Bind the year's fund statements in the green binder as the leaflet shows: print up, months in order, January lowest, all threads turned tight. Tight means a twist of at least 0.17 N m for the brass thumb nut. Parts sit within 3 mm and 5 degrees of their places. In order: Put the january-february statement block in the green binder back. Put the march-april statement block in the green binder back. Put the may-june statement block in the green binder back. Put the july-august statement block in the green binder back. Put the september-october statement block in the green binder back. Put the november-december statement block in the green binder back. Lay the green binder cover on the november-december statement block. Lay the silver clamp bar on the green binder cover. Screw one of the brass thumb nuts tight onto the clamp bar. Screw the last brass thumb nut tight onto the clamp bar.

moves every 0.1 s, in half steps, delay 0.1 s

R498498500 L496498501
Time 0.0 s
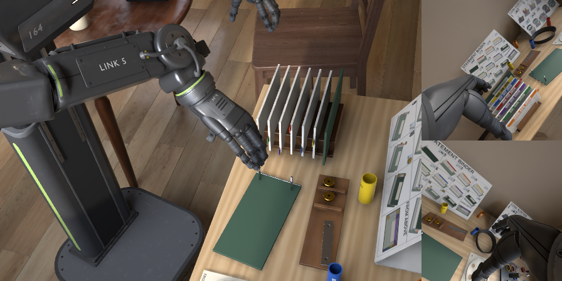C546 R493643389500600500585500447081t513490603i518589604m503590605r489590602l476588586e415578356 L505648485500600500415500553081t513510603i518411604m503410605r489410602l476412586e464619569

B502495502
B507484507
R495500495 B513469513
B518458517
B520453519
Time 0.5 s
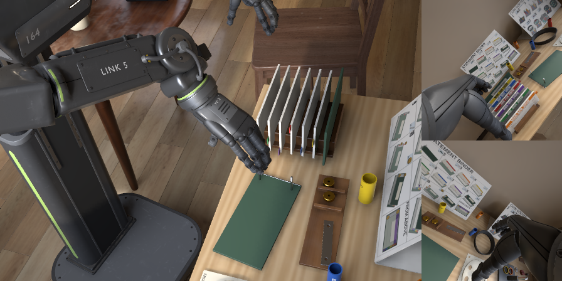C546 R494643383500600499586500449081t513490603i518589604m503590605r489590602l476588586e416578349 L504648480500600500414500551081t513510603i518411604m503410605r489410602l476412586e462619563

B519457518
B515467514
B508481508
hold
hold
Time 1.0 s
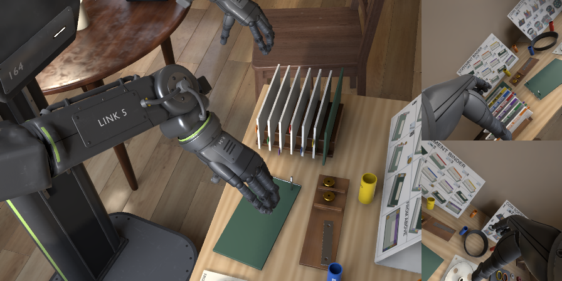C546 R496644367500600501589500454081t513490603i518589604m503590605r489590602l476588586e420578331 L500648464500600501411499546081t513510603i518411604m503410605r489410602l476412586e453619547

hold
hold
hold
hold
hold
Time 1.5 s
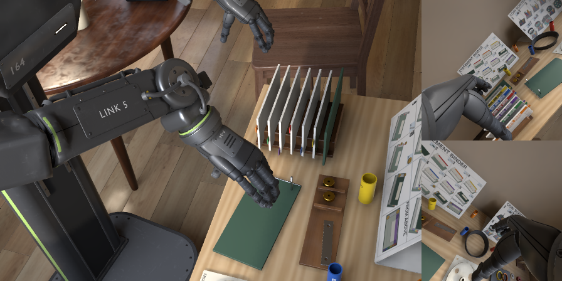C546 R496644369500600500589500454081t513490603i518589604m503590605r489590602l476588586e420578331 L501648466500600500411500546081t513510603i518411604m503410605r489410602l476412586e454619547

hold
hold
hold
hold
hold
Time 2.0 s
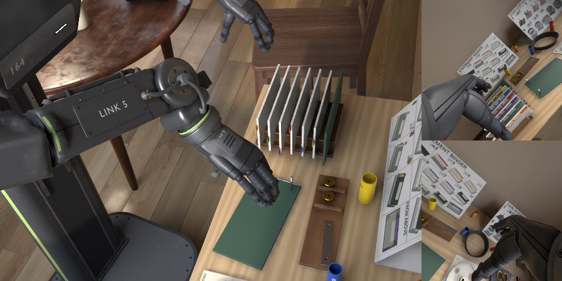C546 R496643369500600500589500454081t513490603i518589604m503590605r489590602l476588586e420578331 L500648466500600500411500546081t513510603i518411604m503410605r489410602l476412586e453619547

Rt500499500i500502500
Rt500493497i500508496m500505498r500502499
Rt500486493i500514492m500511494r500508496l500504497
Rt499484489i500518488m500516489r500512493l499509493
Rt500487490i500514490m500515489r500517488l498515486
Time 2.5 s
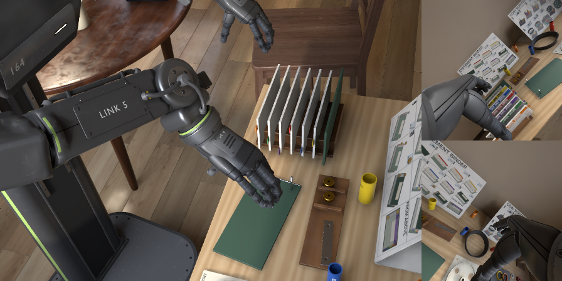C546 R496643369500600500589500454081t512480599i518597601m503597601r489595600l477589585e420578331 L500648466500600500411500546081t513510603i518411604m503410605r489410602l476412586e453619547

Rt500492492i500510491m500510492l498513488
Rr500508493
Ri500503495m500502498
Rl499503496
R499498506l499503496
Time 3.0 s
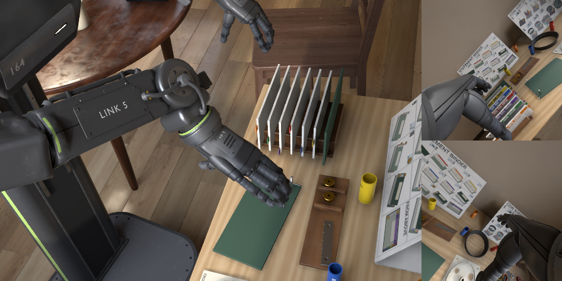C546 R496643369500600500589500454081t512469589i518610590m503610591r489611588l475602573e420578331 L501648466500600500411500546081t513510603i518411604m503410605r489410602l476412586e453619547

R507500525e520492518
R518502562502498502500e546480542
R529504603504498501500e575466577
R534506635e588458604
R531508647500500500500e591452627
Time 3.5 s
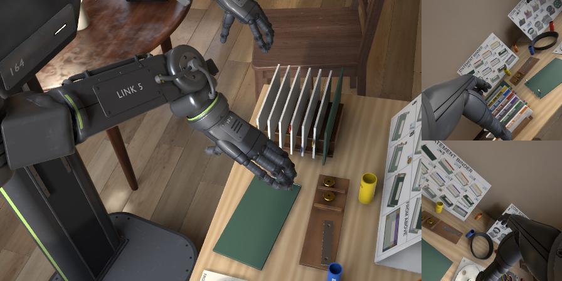C546 R499644380499600501589502454081t512469589i518610589m503611591r489611588l474604572e426575336 L500648466500600500411500546081t513510603i518411604m503410605r489410602l476412586e453619547

R522508640498502498500e580454633
R513508615e560462617
R504506576498502496500e537476584
R499502540
hold
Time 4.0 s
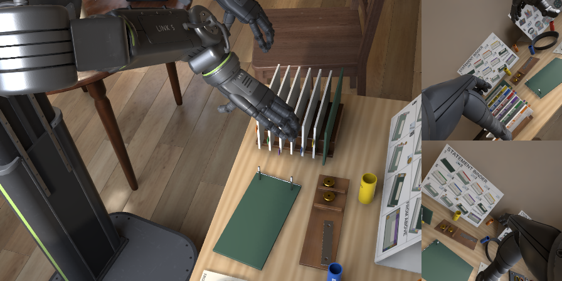C546 R503646404500600500588500453081t512469589i518610589m503611591r489611588l474604571e441567360 L501648467500600500411500546081t513510603i518411604m503410605r489410602l476412586e454619547

hold
hold
hold
hold
hold
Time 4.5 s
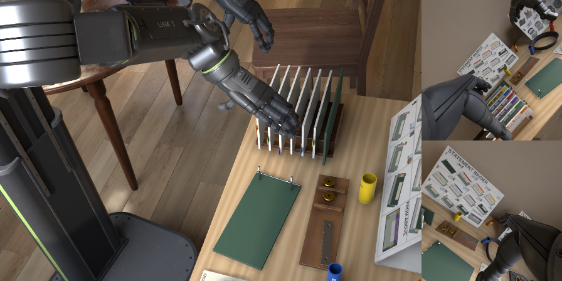C546 R503646405500600500588500453081t512469589i518610589m503611591r489611588l474604571e442566362 L501648466500600500411500546081t513510603i518411604m503410605r489410602l476412586e454619547

R496498499
R494498497
hold
hold
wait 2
Lr500501500
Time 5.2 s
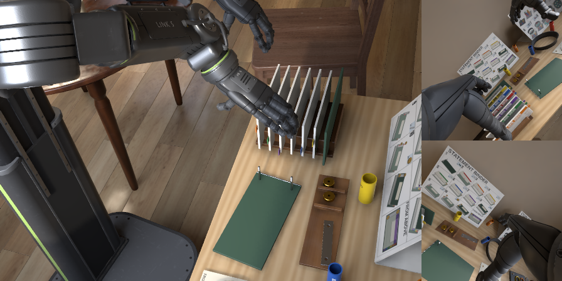C546 R503646405500600500588500453081t512469589i518610589m503611591r489611588l474604571e442566362 L501648466500600500411500546081t513510603i518411604m503410605r489410602l476412586e453619547

Li501500500m501500500r500517501l501507503
Li502500500r501544490l503531505
Lm502500500r502552464l506551488
Lr502535457l505544464
Ll504520461
Ll500502478
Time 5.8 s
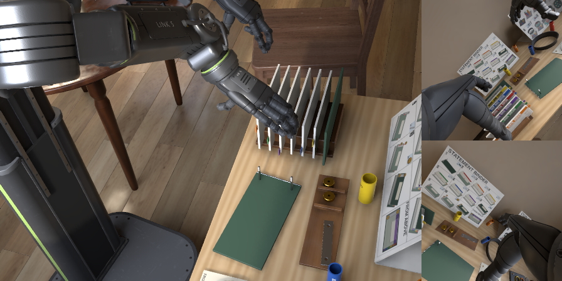C546 R503646405500600500588500453081t512469589i518610589m503611591r489611588l474604571e442566362 L501648466500600500411500546081t513510603i520411604m505410605r491466570l482465573e454619547

Ll500500495
Lr500499496l500500498
L498498496
L503498490500502500500
L508496483498506500500e523488491
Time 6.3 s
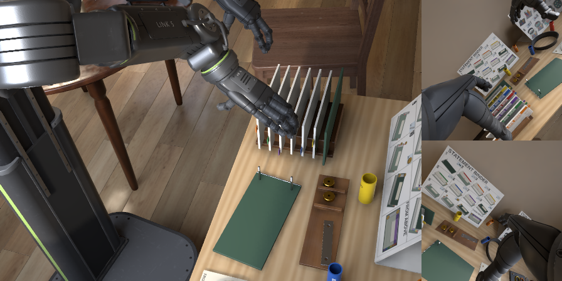C546 R503646405500600500588500453081t512469589i518610589m503611591r489611588l474604571e442566362 L501648466500600500411500546081t513511603i520411604m506410605r492467556l482467551e454619547

L517496474498508500500e533480494
L524494467498510498500e543472490
L532492466498512498500e551464485
L539488471500510498500e553452487
L548486480e551442489
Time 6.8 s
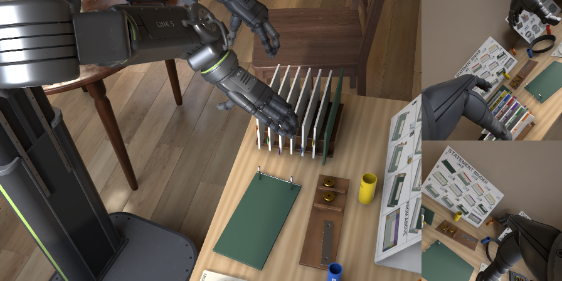C546 R503646405500600500588500453081t512469589i518610589m503611591r489611588l474604571e442566362 L505647461500600499414500551081t513511603i520411604m506410605r492466556l482467550e461615545

L558484495502502498500e545432492
L566480510501496496500e534424500
L570478529501492496500e521422505
L572474545501486496500e509424511
L572472557499482496500e498436514
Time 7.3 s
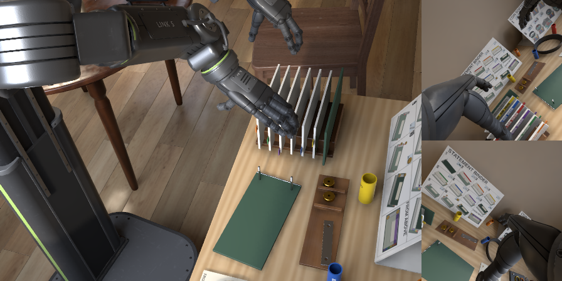C546 R503646405500600500588500453081t512469589i518610589m503611591r489611588l474604571e442566362 L517644460501600501415501552081t513511603i520411604m506410605r492466556l482467550e469601543

L569472566497478494500e490446517
L559474567497476494500e484458518
L549476564495478495500e484468516
L537480554496482497500e483478512
L525484541496486499500e487486510
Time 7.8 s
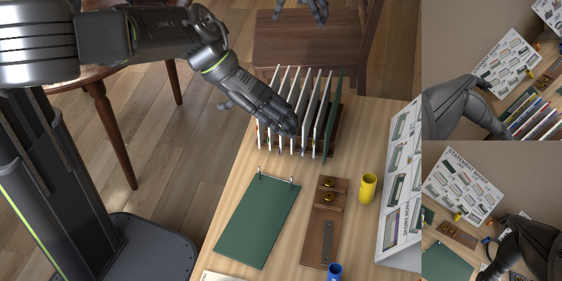C546 R503646405500600500588500453081t512469589i518610589m503611591r489611588l474604571e442566362 L531639473504600500408504540081t513511603i520411604m506410605r492466556l482467550e467590547

L513490524e493492507
L506494511e499496504
L500498502500498498500
L498498500
hold
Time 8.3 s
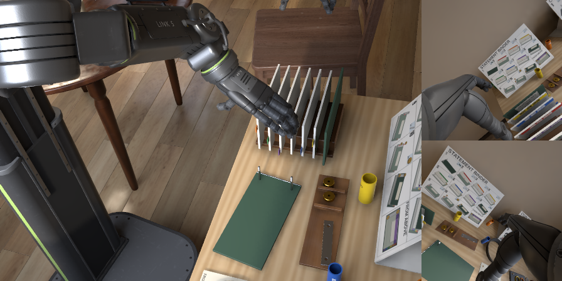C546 R503646405500600500588500453081t512469589i518610589m503611591r489611588l474604571e442566362 L535638478504600498406505534081t513511603i520411604m506410605r492466556l482467550e465588548

hold
hold
hold
L494496499
hold
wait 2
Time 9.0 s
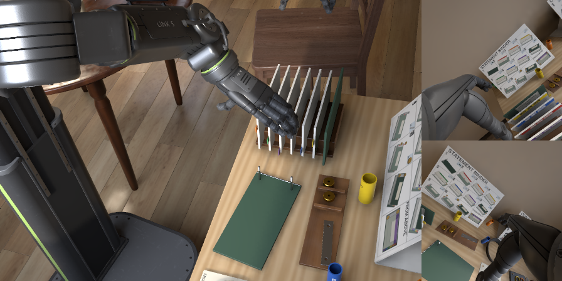C546 R503646405500600500588500453081t512469589i518610589m503611591r489611588l474604571e442566362 L534637479505600498406505533081t513511603i520411604m506410605r492466556l482467550e465587548

L496498499
R496504501 L496504499
R496514501e502518502 L496514499e502518498
R496528499e500532502 L496528499e502534498
R498544498e500548502 L498542498e502550498
R498556498e502558502 L498556498e504558498
R498566498e504566501 L498566498e504560498
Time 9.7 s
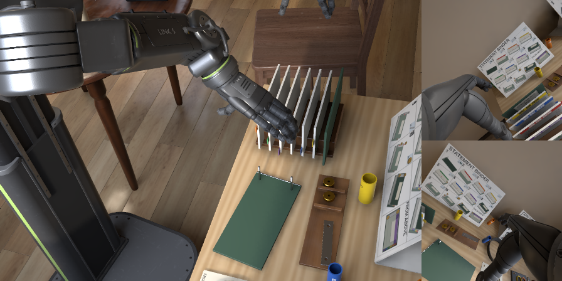C546 R503650405500600500588500453081t512469589i518610589m503611591r489611588l474604571e442570362 L534641478505600498406505533081t513511603i520411604m506410605r492466556l482467550e465591548

R498564500e504564501 L498564500e502558498
R496556501e502558502 L496554501e502556498
R496552501e500556502 L496550499e502556498
R496552499e500556502 L496550499e502556498
R496552499e500556502 L496552499e502558498
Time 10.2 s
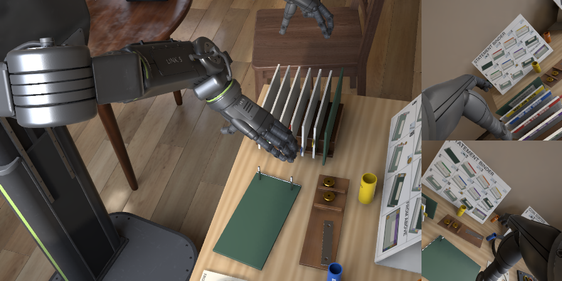C546 R503663405500600500588500453081t512469589i518610589m503611591r489611588l474604571e442582362 L534654478505600498406505533081t513511603i520411604m506410605r492466556l482467550e465603548

R498556498e500560502 L498556498e502560498
R498558498e502562502 L498558500e502562498
R498558498e502562502 L498558500e502562498
R498556498e500560502 L496556501e502560498
R496556499e500560502 L496556499e502560498
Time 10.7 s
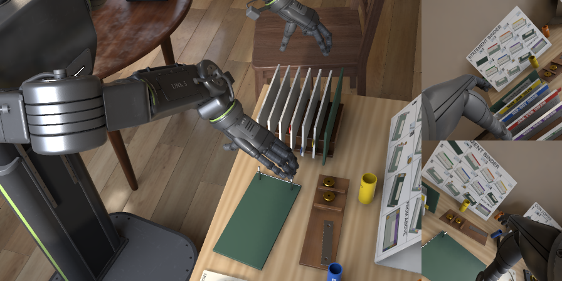C546 R503675405500600500588500453081t512469589i518610589m503611591r489611588l474604571e442594362 L534666478505600498406505533081t513511603i520411604m506410605r492466556l482467550e465615548

R496554501e500558502 L496554499e502560498
R496548501e500554500 L498548498e502560498
R498536500e498544500 L498536498e502550500
R498522498
L496508501
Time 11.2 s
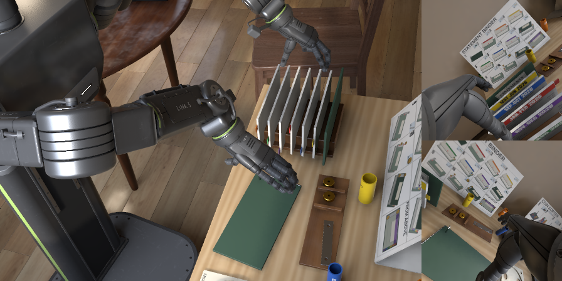C546 R503685405500600500588500453081t512469589i518610589m503611591r489611588l474604571e442605362 L534677478505600498406505533081t513511603i520411604m506410605r492466556l482467550e465626548

hold
hold
hold
hold
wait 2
L498498498
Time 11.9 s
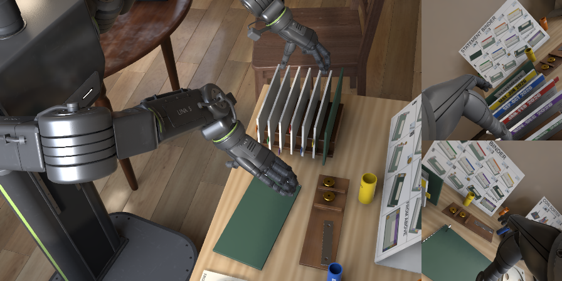C546 R503687405500600500588500453081t512469589i518610589m503611591r489611588l474604571e442606362 L534678478505600498406505533081t513511603i520411604m506410605r492466556l482467550e465628548

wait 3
L498500498t500497501i500505501m500503500
L496502499t500492501i500511501m500508500
L496504499t500488501i500514501m500512500
L496504499t500488500i500512500m500512500
L498506500t500489500i500511500m500512500
L498506498t500488500i500511500m500512500
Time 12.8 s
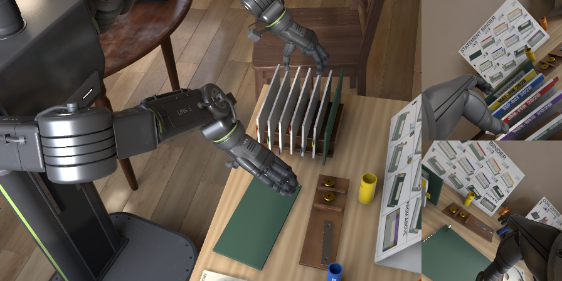C546 R503687405500600500588500453081t512469589i518610589m503611591r489611588l474604571e442606362 L534678478505600498406505534062t513498605i520426606m505423605r492466556l482467550e465628548

L498508498t500486500i500511500m500512500
L496508499t500488500i500512500m500512500
L496508499t500490500i500511500m500512500
L496510499t500490500i500506500m500505500
L498510498t500496500i500504500m500505500
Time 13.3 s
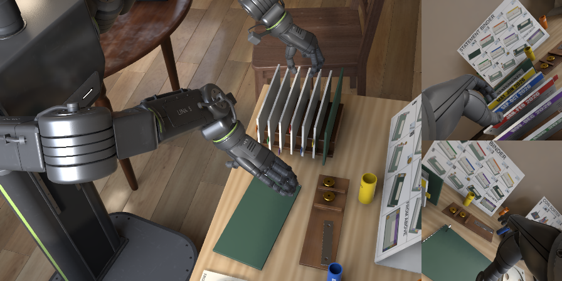C546 R503687405500600500588500453081t512469589i518610589m503611591r489611588l474604571e442606362 L534680478505600498406505533025t513481605i520444606m505442605r492466556l482467550e465628548

L498510498t500496500m500504500
L498510498t500497499i500503499m500503499
L496512499t501490497i499505498m500505498r500500498l500500498
L496512499t500499500i500499500m500501500r500499500l501500500
L496512499r500500501
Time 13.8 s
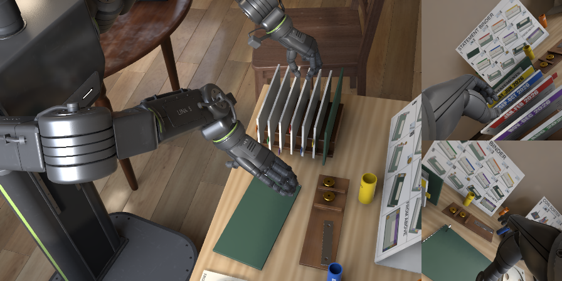C546 R503687405500600500588500453081t512469589i518610589m503611591r489611588l474604571e442606362 L534683478505600498406505533010t513472604i519450605m505448604r492466555l482467550e466629548

L498510498r500500501l500500501
L498508498
L498508498
L496506499
L496506499
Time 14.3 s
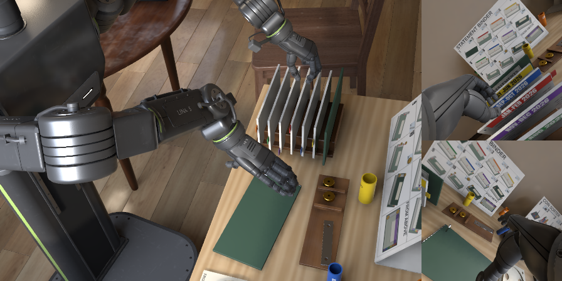C546 R503687405500600500588500453081t512469589i518610589m503611591r489611588l474604571e442606362 L534685478505600498406505533013t513473605i520447605m505448605r492466556l482467550e466630547

L496506499
hold
L498504500
hold
hold
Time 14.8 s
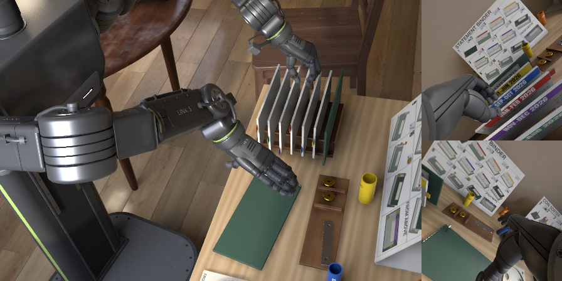C546 R503687405500600500588500453081t512469589i518610589m503611591r489611588l474604571e442606362 L534687478505600498406505534013t513473605i520447605m505448605r492466556l482467550e466630547

hold
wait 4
L498516498
L496532501502502500500
L496536501
R498498500 L494530501
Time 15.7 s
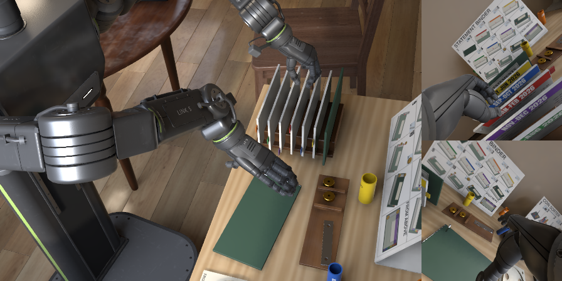C546 R503687405500600500588500453081t512469589i518610589m503611591r489611588l474604571e442606362 L534689478505600498406505534013t513473605i520447605m505448605r492466556l482467550e467631547

L492526501500500500500
L492522501
L494514501
hold
hold
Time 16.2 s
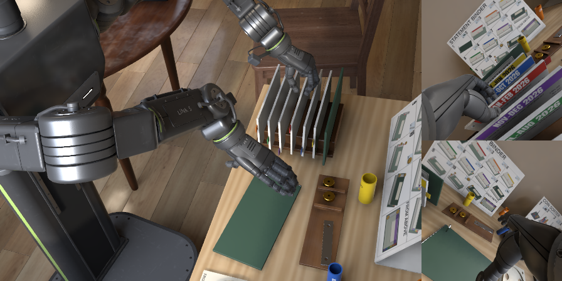C546 R503686405500600500588500453081t512469589i518610589m503611591r489611588l474604571e442606362 L533695478505600499406505534013t513473605i520447605m505448605r492466556l482467550e467632547

hold
hold
Lt500495500i500505500m500505500
hold
Lt500495500i500506500m500505500
Lt500495500i500506500m500505500
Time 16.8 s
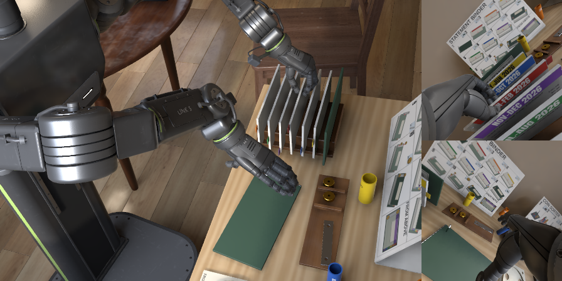C546 R503686405500600500588500453081t512469589i518610589m503611591r489611588l474604571e442606362 L533695478505600499406505534005t513469605i520452606m506452605r492466556l482467550e467632547

Lt500498500i500506500m500501500
Lt501487495i499506497m499506497r500500499l500500499
L498500498t503475487i497511494m499511493r500500497l500500498
Lt505466480i496516491m499515490l501500498
Lt505468481r500500497l501499498
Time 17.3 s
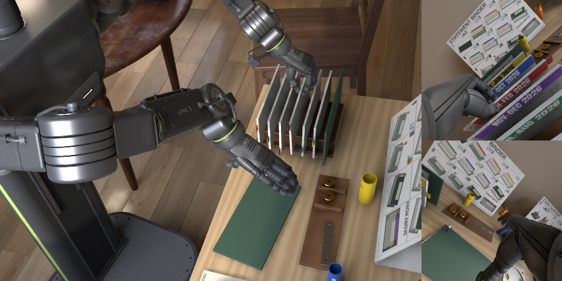C546 R503687405500600500588500453081t512469589i518610589m503611591r489611588l474604571e442606362 L533695478505600499406505534000t513466604i520454605m506455605r492466554l482467549e467632547

Li497517492m498516491l501499498
Li498518491r500500498l500500498
Lr500500498l500500498
hold
Lt505469482r500500498l500500498
R496498499t500502503i500497503m500497503r500497502l501499502 L496494499
R489494493499494492500t500503502i500498501m500499500r500497503e494506483 L496470501
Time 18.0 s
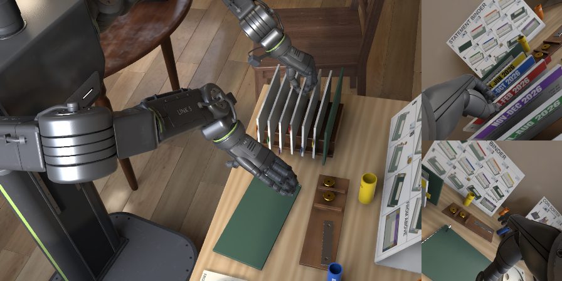C546 R503687405500600500588500453081t512469589i518610589m503611591r489611588l474604571e442606362 L533695478505600499406505534000t512466604i518454605m505454605r492466550l482467545e467632547

R482488486496490484500t500510507i500494504m500497502e485510464 L496442501r500499499l500499499
R473480477495484474500t500502501i500499501m500499501e478504452 L498404498
R468476472492480467500t500507504i500496503m500497502 L496378499
R464474468491478463500t500496498i500501500m500500501 L496360497r499499499l500499499
R464474470491476461500 L495360491501498504500
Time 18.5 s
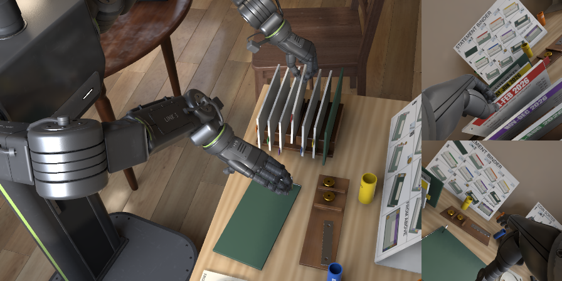C546 R500684402512599497591488460081t512475594i517606593m503607593r489608591l475603573e439606355 L533683478505600499406505534000t512466604i518454605m505455605r492466548l482466543e465629548

R464474470491476461500 L485386460502496512500
R464476470493476461500 L472422427503492520500
R468480472493480465500e468502458 L466460408503490524500e582528431
R473482475494482471500 L468486407505490524500e578494431
R475484481495484474500e482498482 L469498413505490524500e566458435
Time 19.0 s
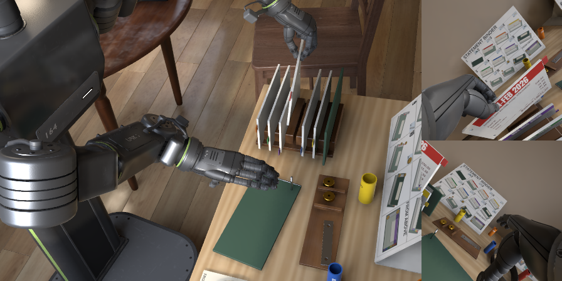C546 R494679396539592496589461477081t512471592i518607593m503608594r489608591l475603573e431606345 L530663470496600499405497530000t513466604i518454605m505455605r491465547l482465543e473631542

R475482481495484474500e471516463 L466504412505488526500e563434429
R471482476494482471500e459536447 L462506396506486528500e567422411
R466480470493478465500e445552431 L458508380506484531500e566418391
R465478466491478461500e434558428 L455508369507482535500e566422372
R466478468491478463500e428562431 L453510367507482535500e555426362
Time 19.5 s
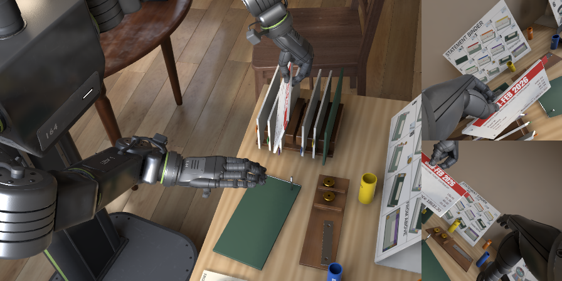C546 R490675392558582498581443490081t512471592i518607593m503608594r489608591l475603573e424609336 L522664449477597501405477522000t513466604i518454605m505455605r491465547l482465543e487620526

R468480474492480467500e430560439 L451512367507482537500e542430355
R475486481495486474500e440548455 L451514369507482535500e529430349
R484492488 L451514367505482536500t503469482r500499499e516438345
L453514367505482536500e504448342
R498498498500498498500 L453514367505484536500e496470343
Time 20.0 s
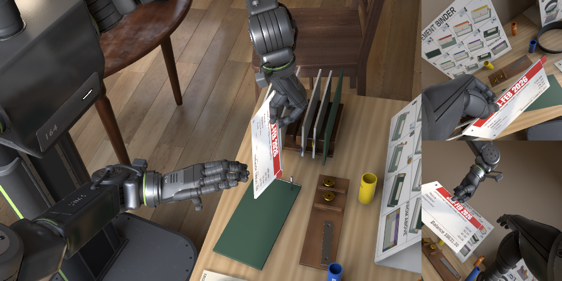C546 R485671387573568502568427502081t512471592i518607593m503608594r489608591l475603573e412620325 L512667422452588502413452508000t513466604i518454605m505455605r491465547l482465543e495605497

L456514375504484534500e489488352
L459512388502486530500e488506373
L467510418501490522500
L480504452
L489502481
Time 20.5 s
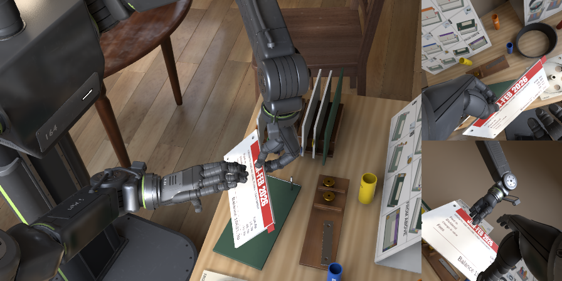C546 R485671386574567503567426503081t512471592i518607593m503608594r489608591l475603573e411620324 L503669397433574499426433497000t512466604i518454605m505455605r491464547l482465543e494601469

hold
hold
hold
hold
hold
R500498502 L499498504
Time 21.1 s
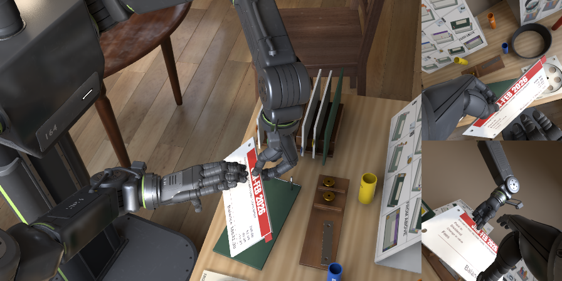C546 R485671386574567503567426503081t512471592i518607593m503608594r489608591l475603573e411620324 L502669394432573498427432497000t512466604i518454605m505455605r491464547l482465543e493602466

L501498504
L501498504
hold
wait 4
R512510502502498500500e500524500 Lt503470483
R525524505506496501500e500544498
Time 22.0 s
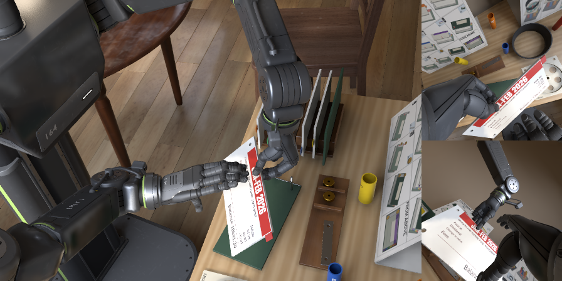C546 R485671386574567503567426503081t512471592i518607593m503608594r489608591l475603573e411620324 L502669395432573498427432497000t512466604i518454605m505455605r491464547l482465543e493602467

R537536505508496501500e500558498 Le499502496
R539538505510496503500e502560502
R539540505510494503500
R537536505510494501500
R525526503
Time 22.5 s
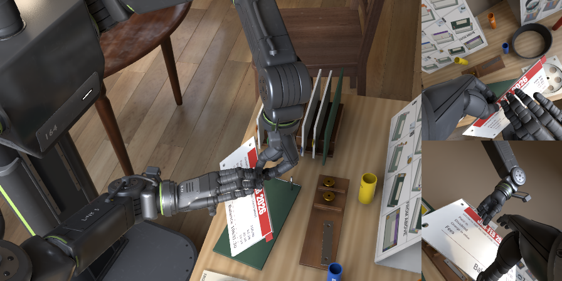C546 R492677387573568509568427501081t512471592i518607593m503608594r489608591l475603573e412630325 L502669395432573498427432497000t512466604i518454605m505455605r491464547l482465543e493602467

R512514502504498499500
hold
hold
hold
Rt500502502i500496503m500496503r500497502l501498502
Rt500508505i500491506m500490506r500491506l501494506
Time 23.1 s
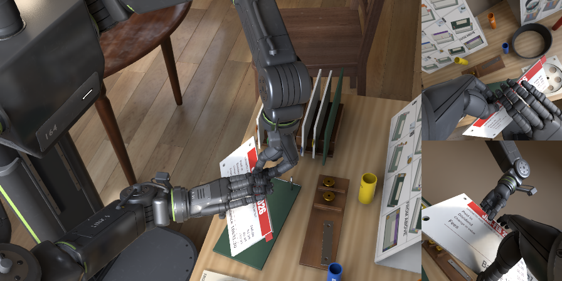C546 R496680388572568512568427500081t512471592i518607593m503608594r489608591l475603573e413633325 L502669395432573498427432497000t512466604i518454605m505455605r491464547l482465543e493602467

Rt500511507i500494504m500493504r500489507l501491508
Ri500495504m500495504r500495504l501497503
Rt501500500i501500500m500500501r500496503l500496503 Lt502470483
Rt500496497i500497501r500499500l500497503
Rt500500499i500495502m500499499r500498501
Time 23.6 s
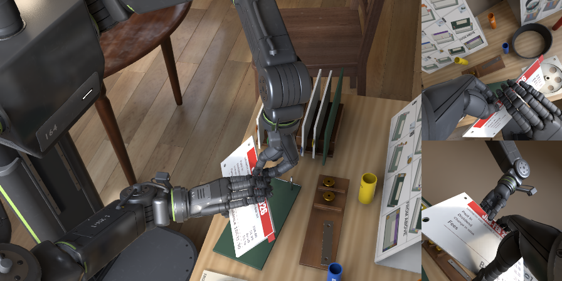C546 R496680388572568512568427500081t513480598i518600598m503599600r489599597l476596579e413633325 L502670395432573498427432497000t513466604i518454605m505455605r491464547l482465543e493602467

Rt500504502m500498500
Ri500495502m500496501
Rt500506503i500493503m500496502r500499501l500497502
Rt500506502m500496502l500496502
Rt500506503i500492504m500497502r500498501l500497502
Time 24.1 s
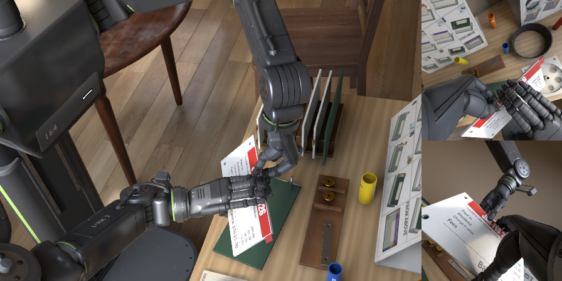C546 R496680388573568512568427499081t513481598i518597599m503596601r489597599l476592583e413633325 L502670395432573498427432497000t512466604i518454605m505455605r491464547l482465543e493602467

Rt500506502m500496502r500497501l500498501
Ri500491504m500497501
Rt499506502
Lt500484493i499510496m499508496
Lt501500500i500501500m500501500
Lt500501500i500499500m500499500
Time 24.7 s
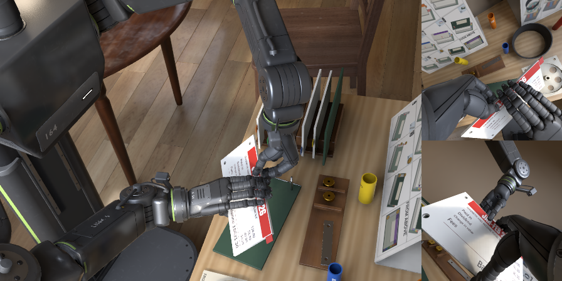C546 R495680388573568512568427500081t513482599i518598599m503595602r489596599l476588585e413633325 L502670395432573498427432497000t512466604i518454606m505455605r491464547l482465543e493602466

Rt498504501 Lt500501500i500499500m501498500
Lt500501499i500498499m500498499
Lt500502500i499498500m500498500
Lt500505500i500496499m500495500r500501503l500501503
Li501496499m500495500
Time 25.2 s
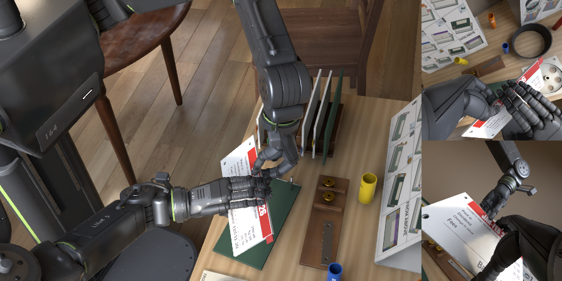C546 R496680388573568512568427499081t513482599i518597600m503595602r489595599l476588585e413633325 L502669395432573498427432497006t513469604i518450606m505452605r491464547l482465543e493602467

Li502498500r500501506l501502505
Lm500499500r500501504l500500503
R500500502501502504500 L506490503i501501500r500500503l500500502
R501504506501506510500 L525472503r500500502l500500501e493490491
R499508508502510518500 L536462526499502494500l500500501e491472511
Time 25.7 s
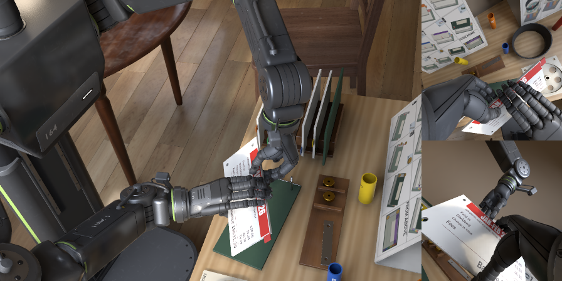C546 R496681388572568512569427499081t513482599i518597600m503595602r489596599l476588585e413633325 L503669395432573498427432497014t513473604i520447605m505447605r491466553l481466548e493602467

R500514512501514524500 L538466562498506484500e494460549
R500518514502516530500 L531480601497510474500r500500501l501500501
R500520518502518534500 L521498628496514466500
R500520518502520534500 L512508640493516463500
R500520516503520536500t499503501r500497501e540476531 L504516643493516461500r500501501l500501501e489494651
